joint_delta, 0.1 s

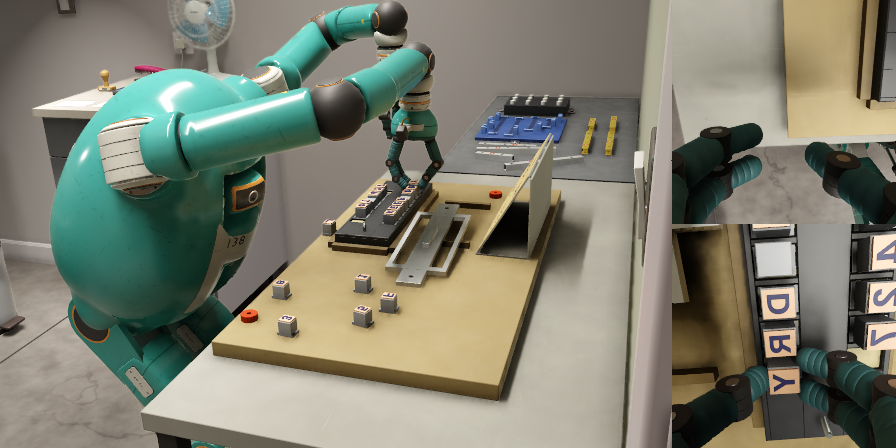R joints 129 12 -73 70 100 -94 -93, 428 178 78, -3 1 -100, -100 2 3, 16, tips 0 -17 145, 12 16 146, -12 16 146. L joints 124 115 -74 132 -64 97 -49, 339 347 138, 1 0 -100, -10 -99 0, 27, tips 0 22 145, 12 -22 146, -12 -22 146. Torso joints 376. Base. Camera 806 -1202 539, -34 87 -36, 94 35 -6

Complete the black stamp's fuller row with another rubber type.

R495499497502496504501485t500503499i500497499m500498499 L500500500500500500500501t500500500i500500500m500500500 B500500500
